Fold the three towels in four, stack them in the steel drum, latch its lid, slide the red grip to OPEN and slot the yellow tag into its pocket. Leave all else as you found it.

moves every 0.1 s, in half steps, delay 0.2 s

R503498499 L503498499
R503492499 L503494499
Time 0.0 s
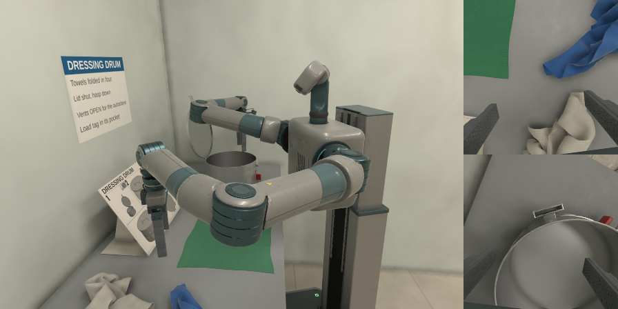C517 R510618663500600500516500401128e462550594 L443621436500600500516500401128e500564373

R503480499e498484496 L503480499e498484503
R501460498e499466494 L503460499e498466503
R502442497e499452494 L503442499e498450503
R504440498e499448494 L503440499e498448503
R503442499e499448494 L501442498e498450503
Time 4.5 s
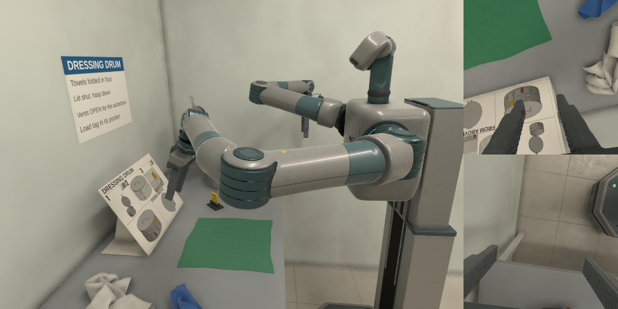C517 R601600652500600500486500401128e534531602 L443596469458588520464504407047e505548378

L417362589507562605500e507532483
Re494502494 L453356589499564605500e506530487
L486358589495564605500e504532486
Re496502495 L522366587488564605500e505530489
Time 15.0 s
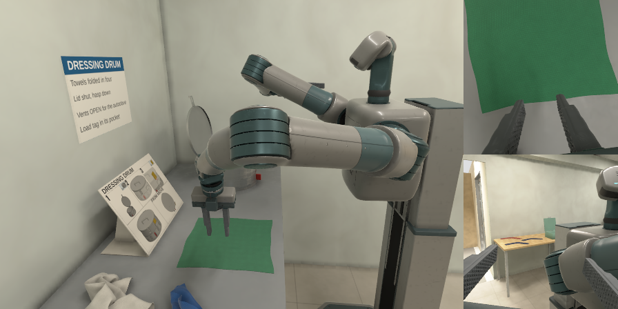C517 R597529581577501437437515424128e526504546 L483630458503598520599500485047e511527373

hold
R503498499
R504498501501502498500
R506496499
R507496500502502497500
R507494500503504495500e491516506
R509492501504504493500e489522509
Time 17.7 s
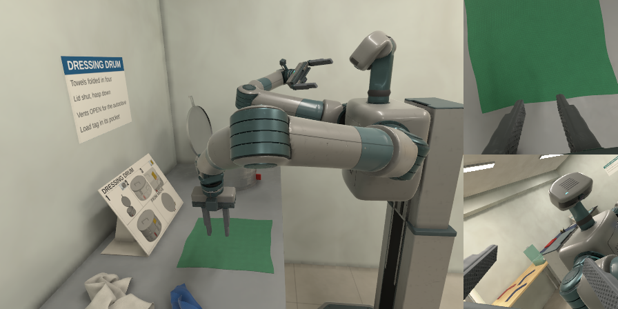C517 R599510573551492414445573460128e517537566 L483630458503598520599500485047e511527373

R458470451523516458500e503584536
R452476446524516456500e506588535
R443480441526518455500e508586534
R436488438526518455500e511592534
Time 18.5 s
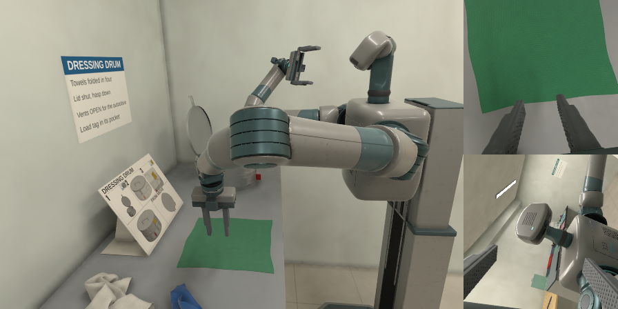C517 R583503557532498405481598491128e519561577 L483630458503598520599500485047e511527373

R410546423533514447500e534598535
R408562422533514447500e538600533
R408578422534514446500e542600531
R409596420535514444500e550598533
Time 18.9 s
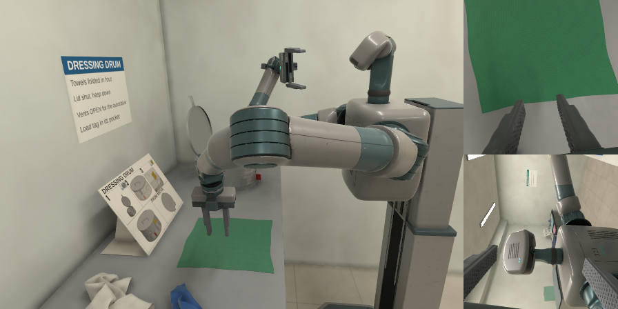C517 R566508543525509403515598513128e524580584 L483630458503598520599500485047e511527373

R414612421537512445500e554598531
R421630423538510443500e560598533
R430644424536510442500e567596533
R435654425534512438500e577596537
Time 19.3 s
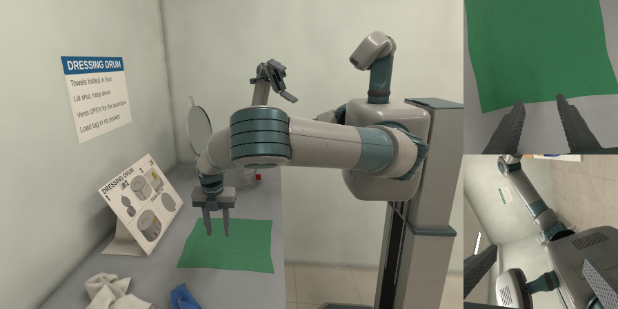C517 R551525529523521405546584530128e533596589 L483630458503598520599500485047e511527373

R435658425527520434500e589594540
R425650428518532430500e600590548
R404632438506548430500e609580556
R380604456492562437500e610562562
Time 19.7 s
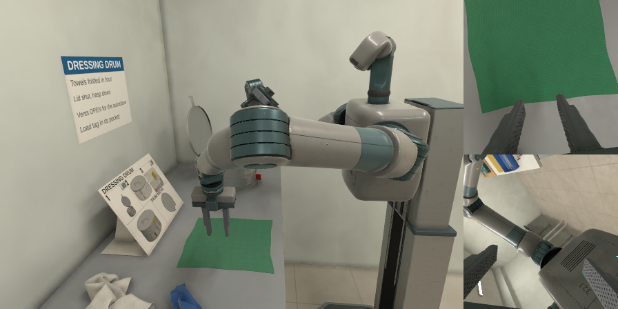C517 R540547518526529408571559539128e542608593 L483630458503598520599500485047e511527373

R362576483484572448500e606546561
R352554509478576461500e600532559
R349538536474578471500e593522555
R351528557473578479500e590514553
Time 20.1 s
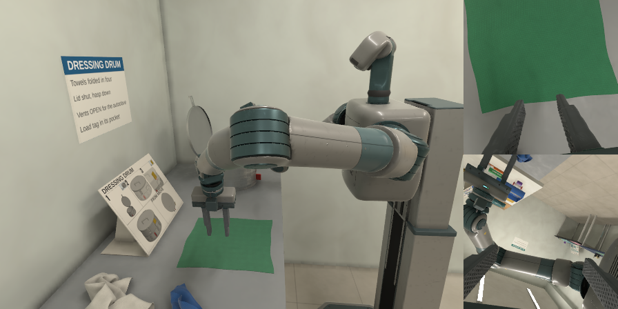C517 R519568510503520402597523508128e564621605 L483630458503598520599500485047e511527373

R358524579473576487500e586508551
R370520594476572493500e582498550
R382516604477568499500e578492549
R398510610479564506500e572482551
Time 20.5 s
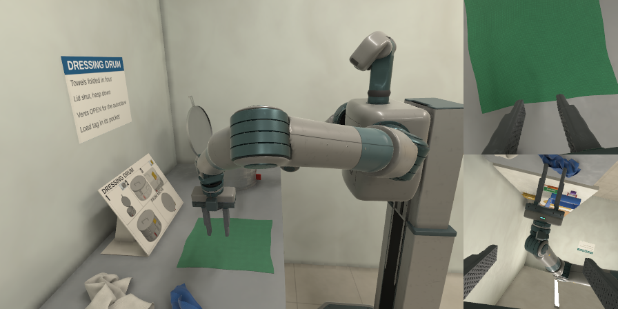C517 R495574519463507407593509464128e579623614 L483630458503598520599500485047e511527373

R414504611481558511500e565472551
R432494606484552516500e557460555
R449484598488544521500e547448556
R466476588491536525500e539436557
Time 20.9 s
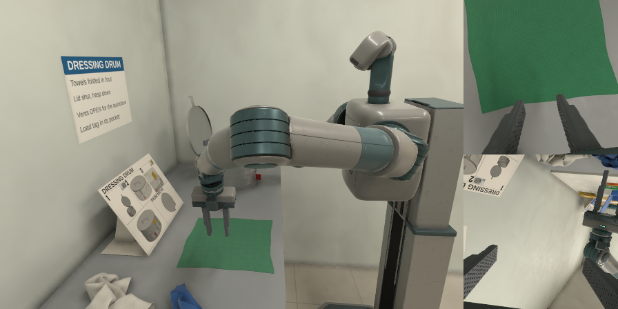C517 R478577536433496426574504433128e590619622 L483630458503598520599500485047e511527373

R482470574494528527500e532426557
R498464564497518529500
R516462552499510531500e527410554
R534462547501502532500e529406551
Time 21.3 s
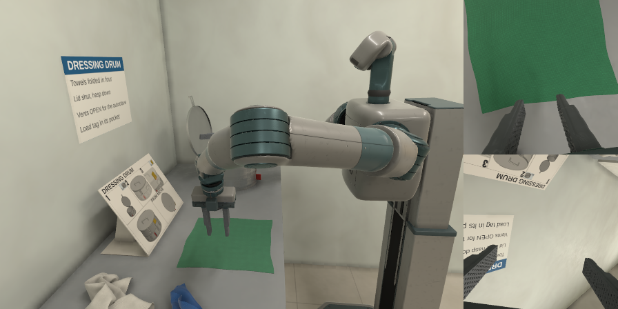C517 R472574550422484440559509420128e595610630 L483630458503598520599500485047e511527373

R550466541501496532500e534406547
R567472537503488531500e538400544
R584480532504482529500e543400541
R600488523508476527500e545408533
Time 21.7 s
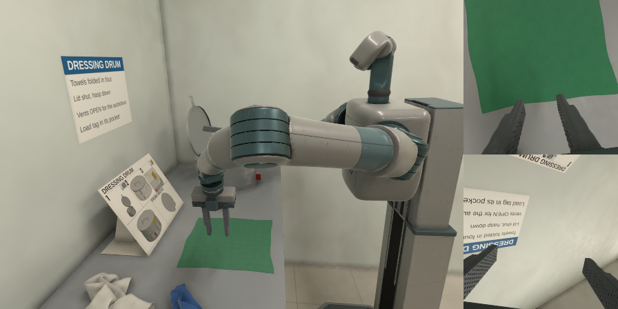C517 R477568559425469442554520418128e603590641 L483630458503598520599500485047e511527373

R616496513511470527500e547416527
R627506493519462529500e540432519
R631520470527458532500e519450511
R623534445535456538500e499472504
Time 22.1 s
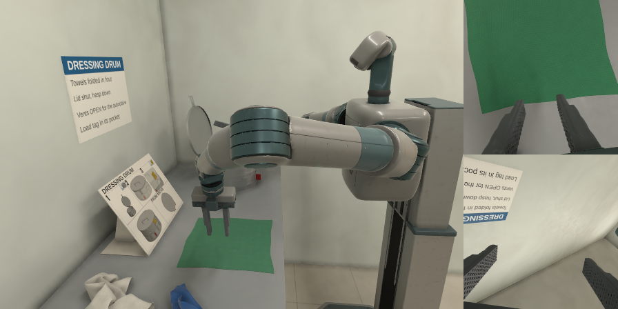C517 R491566563436461433559531426128e609578645 L483630458503598520599500485047e511527373

R609546426539456543500e478492500
R592554412541458547500e456508494
R578562405543460551500e439516490
R564564404543462555500e428516488
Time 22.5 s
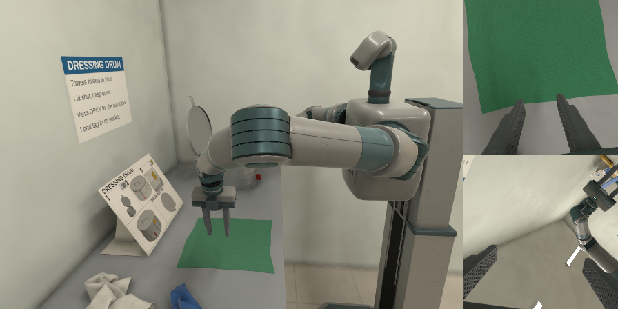C517 R511571557462465414566555448128e612571647 L483630458503598520599500485047e511527373

R555568407542462557500e421516485
R548570414540464558500e418516482
R539574423540464558500e413510478
R534576431539464560500e416506478
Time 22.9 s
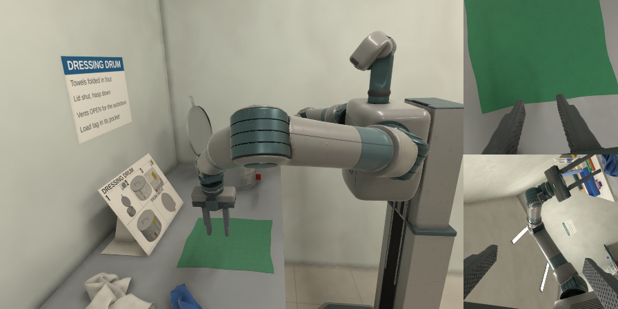C517 R524583539495483402550585482128e599574644 L483630458503598520599500485047e511527373

R526578440539466560500e416500475
R520578448538466559500e417494473
R513578458536466558500
R508576467534464557500
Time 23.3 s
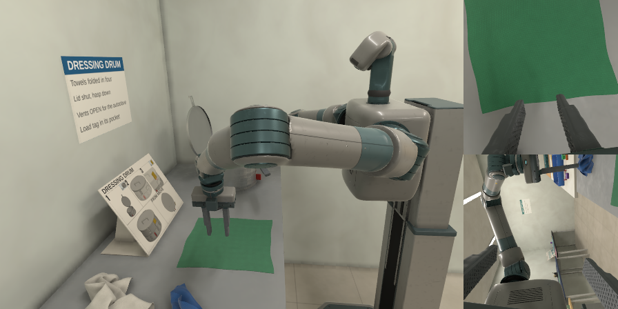C517 R528595529515504401523597507128e589575642 L483630458503598520599500485047e511527373

R499574476534464554500e425488469
R492570483532466553500e427482468
R485566490532466553500e430478468
R479564496532468550500e435476468
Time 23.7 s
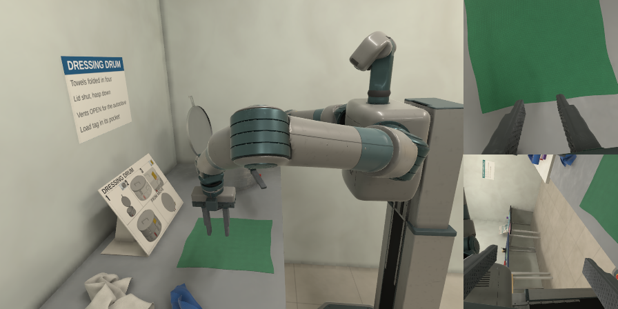C517 R530609523530534411483594530128e573573636 L483630458503598520599500485047e511527373

R474558499530468549500e437474468
R466552504529468546500e438472466
R462546506528468545500e441472466
R458540508529470543500e446472466
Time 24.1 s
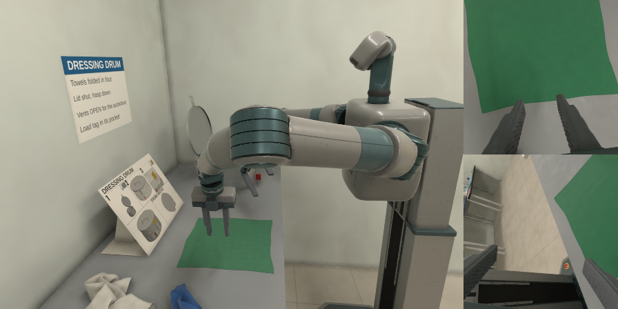C517 R526620522532557425451578538128e563569631 L483630458503598520599500485047e511527373

R456536512527472542500e452466471
R455530513527474539500
R452524514525474538500
R452518514524474536500
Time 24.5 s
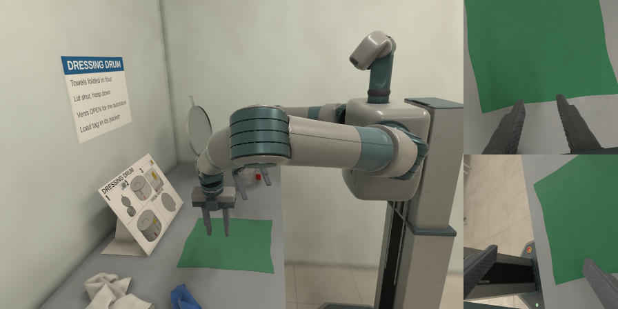C517 R518627524528576441427556538128e555563626 L483630458503598520599500485047e511528373

R452514514524476533500
R452510514522478529500
R452506514520480528500e471470476
R455504513518480527500
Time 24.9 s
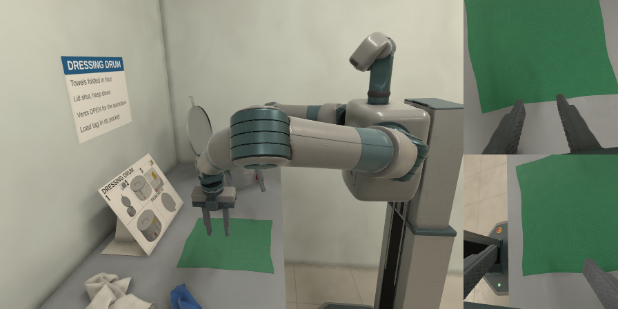C517 R510631526519588456412535533128e549559622 L483630458503598520599500485047e511528373

R458500513518482527500
R462498510516484523500
R464496510516486520500
R467494509515488517500
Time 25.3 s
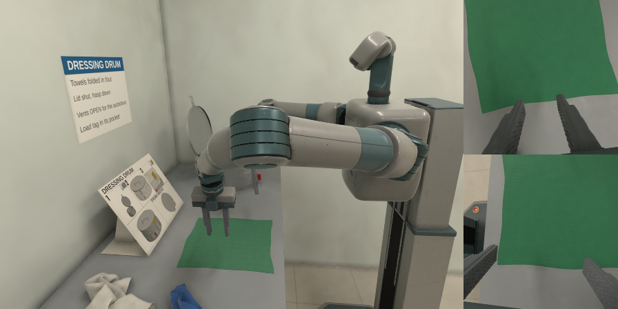C517 R502632528509594467405518525128e545554618 L483630458503598520599500485047e511527373

R471494507512488515500
R475494505510490514500
R478494504508492513500e489484488
R483494503508494510500
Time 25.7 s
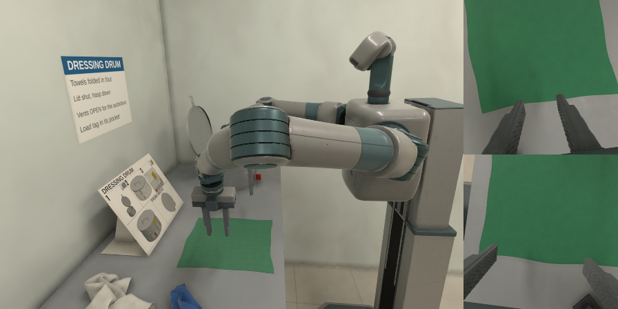C517 R497631530502597475402507519128e543552616 L483630458503598520599500485047e511527373

R488496504506496506500
R494496501504496505500
R497496501
R500498500
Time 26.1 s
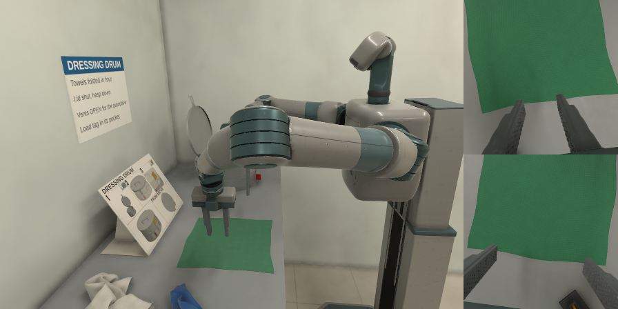C517 R494631531498598479401501515128e542550615 L483630458503598520599500485047e511527373

R500498500
hold
hold
hold
hold
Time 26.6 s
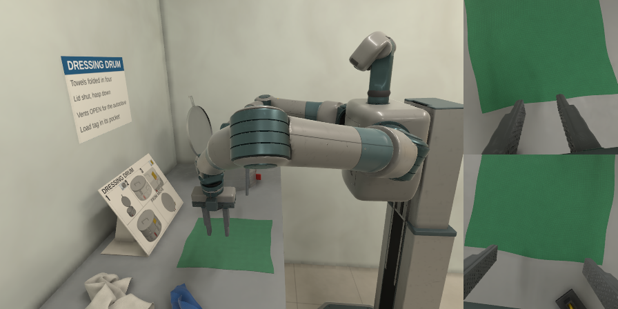C517 R493631531497598479401500514128e542550614 L483630458503598520599500485047e511527373

R502536501508500498460 L503536499492498502500e482538512
R503574502517498497460 L506574499484498502500e467550538
R502604504524498497460 L507606500479496503500e457562558
R502612504526496498460 L504612501476498503500e457572560
R501608506523498498500 L507610500478498504500e461576563
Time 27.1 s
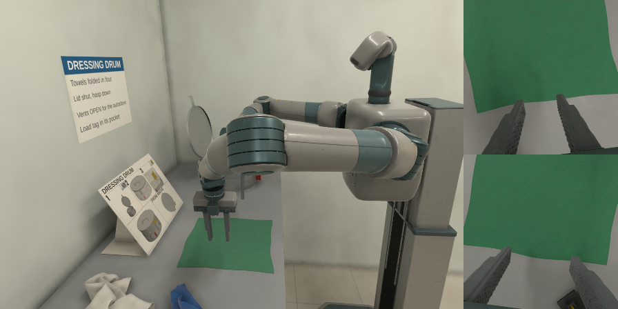C517 R493640531499599486401501514071e538553610 L483640457502599514599500486047e507533377

R505600503520498499500 L508602498479498506500e466570562
R503584502514498500500 L506584499485498504500
R504566501 L504566501
R502540501 L503540499
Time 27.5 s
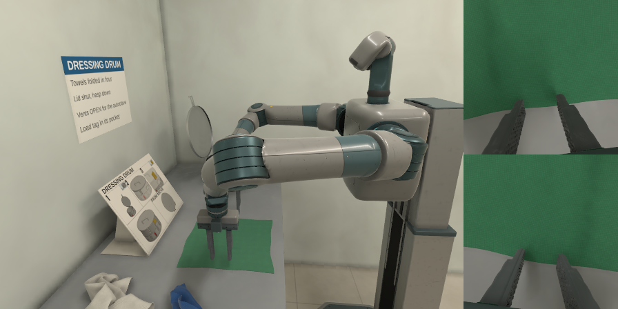C517 R493656532500600498401500513048e533559604 L484656457500600502599500487047e503542385

R503520499 L503520499
hold
R502510501500500500490 L501510498500500500490
R502510501500500500490 L501510498500500500490
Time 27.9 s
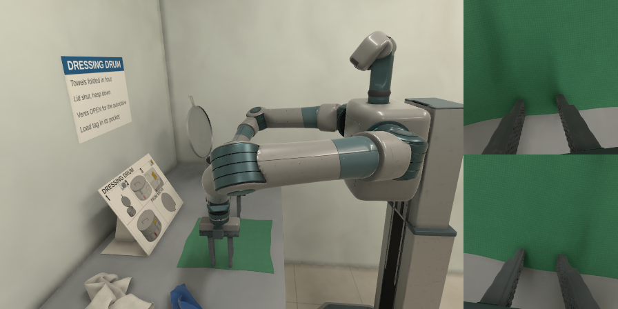C517 R493662532499600500401499512048e531563601 L484662457500600500599500488047e501547389

R502510501500500500490 L501510498500500500490
R502510501500500500490 L501510498500500500490
R502510501500500500490 L501510498500500500490
R502510501500500500490 L501510498500500500490
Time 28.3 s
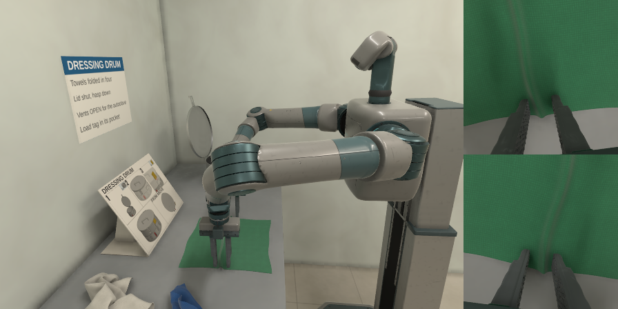C517 R493662532500600500401500512028e531563601 L484662457500600500599500488027e500547389

R502510501500500500490 L503510499500500500490
R502510501500502500491 L503510499500500500491
R502510501500502500493 L503510499500500500493
R502510501500500500495 L503510499501500498495
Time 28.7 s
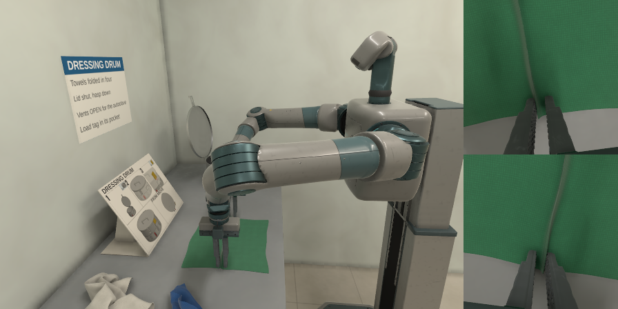C517 R493662532500600500401500512010e531563601 L484662458500600499599500488009e500547389

L504510498
hold
hold
hold
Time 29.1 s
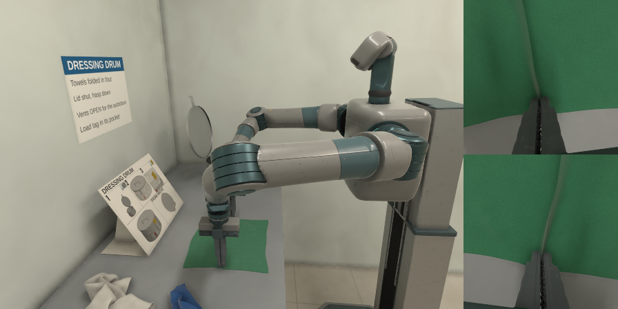C517 R493662532499600500401499512003e531563601 L484662458500600500599500488002e500548389

L504510498500500500500
hold
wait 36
R491470503 L491470499
R475430505 L477430502
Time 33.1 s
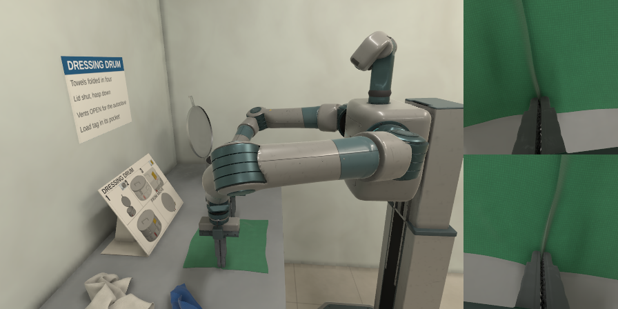C517 R493662532499600500401499512003e531563601 L484662458499600500599501488002e500547389

R455396506 L456396504
R445384507 L446384505e508440498
R435390507 L435390507e504448512
R424398509 L424398509e501456520
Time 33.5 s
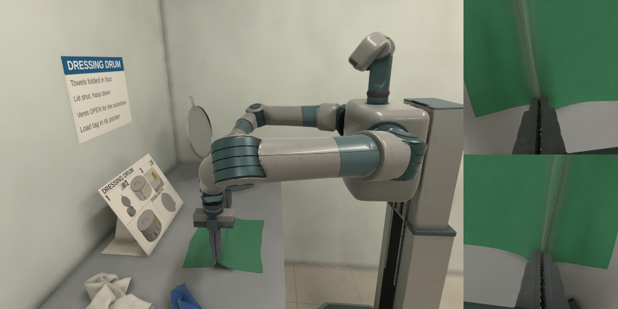C517 R487649533500600500401500512003e531556601 L478649458500600500599500488002e502540387

R417404509 L416404511
R414406510 L414406510
R414404510500500500500 L414404510
R421410510 L421408510
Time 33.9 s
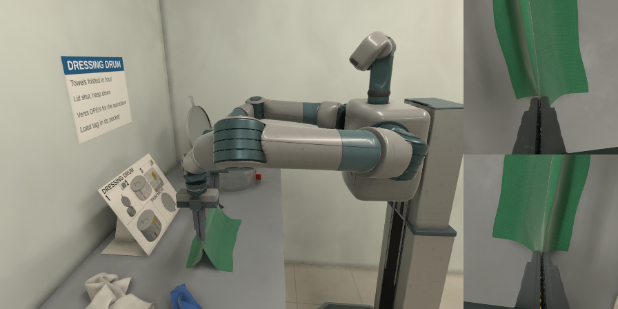C517 R473632534500600500401500512003e528548597 L464632460500600500599500488002e502533390

R445434507 L445434507
R478470504501500503500e492484483 L477470502501500503500
R523512498502500508500 L524514497501500510500
R559544494503500517500 L559544494501500517500
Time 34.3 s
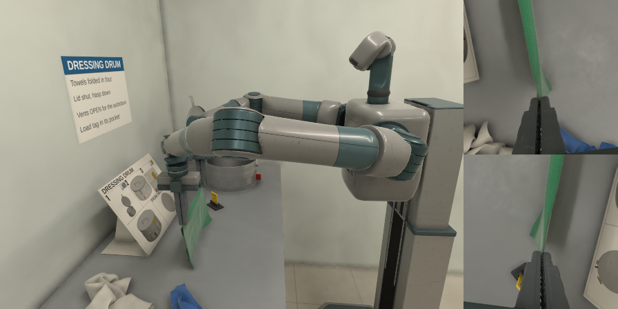C517 R462621535500600500401500512003e526543592 L453621461500600500599500488002e502530394

R583566491503500524500 L583566491502500523500e514498457
R592574489501500527500 L592574489504500527500
R592578489501500527500 L592578489504500527500
R589580490502500526500 L589580490504500527500
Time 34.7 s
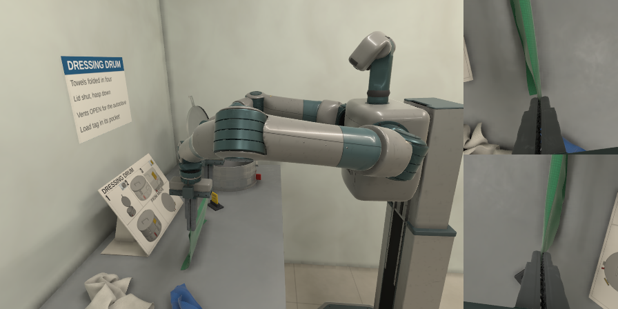C517 R473630534489599502401488512003e531544600 L464630460488599501599512488002e504529388

R584580489502500526500 L585578492505500525500e497564472
R579576490502500526500 L580576491503500524500e494582469
R576572491503500524500 L575572492504500522500e494588477
R573568491503500521500 L570568492503500524500e492582494
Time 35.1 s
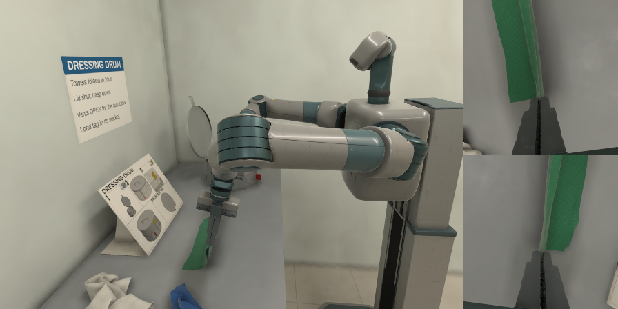C517 R487643533473596503404473512003e534551606 L478643458474596503596527488002e504537382

R572566493503500521500 L570568492503500524500
R568562492501500520500 L567562494503500521500e494594498
R549544495502500516500e501550498 L548544496503500514500e498576496
R527524496502500508527e499530494 L526522498502500508527
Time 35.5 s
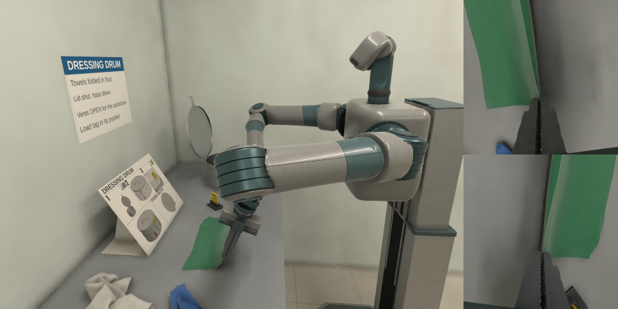C517 R499655531461592505409461511003e535562606 L490655457461592505591539489002e503551381

R508506498501500503500
hold
hold
hold
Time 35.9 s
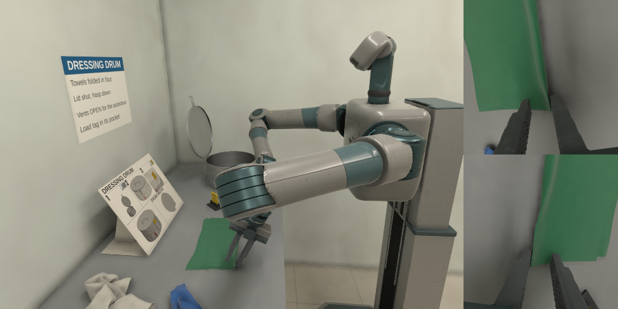C517 R502658531458591505410458511030e535566606 L493658456458590505590543489029e503557381

hold
hold
hold
R501498498
L500498500
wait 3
R527462496501498498500 L533462498501498498500
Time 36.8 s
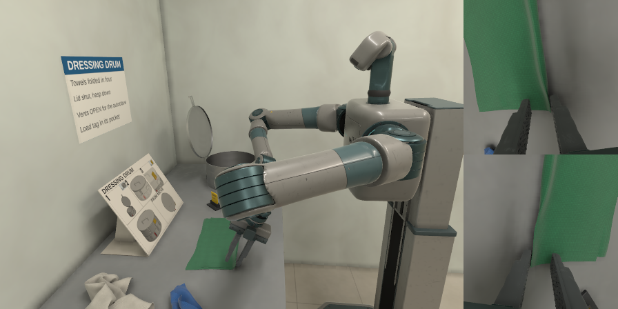C517 R502658531458591505410458511030e535566606 L493658456458591505590542489029e503556381

R542428492499494494524 L557428497503494495524
R517412485497480483500 L560412504507482486500e506442492
R472422484496468471500 L544420513511470473500
R426436482494456462500 L523434523514462464500
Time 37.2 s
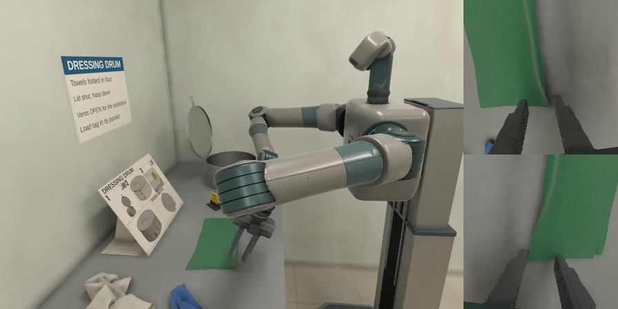C517 R506649529461592503408461508054e536560608 L499649456460592506591540493053e504552379

R402442480492452458500 L510444528517458461500
R394444479492452458500 L504448529518456462500
R396444479491450460500 L505448532520456463500
R404450472490448464500 L506454538520452470500e504488493
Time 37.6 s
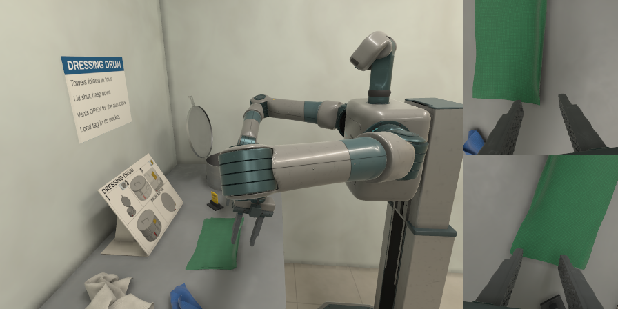C517 R494641527480598494403480487054e536549607 L502640460476597506596523514053e505545378

R412462466489444469500 L505464547520448477500e497492508
R422476455489440476500 L504476555517444489500
R431488449488436485500 L502488562516440498500
R438494444489436491500 L502494566514438504500
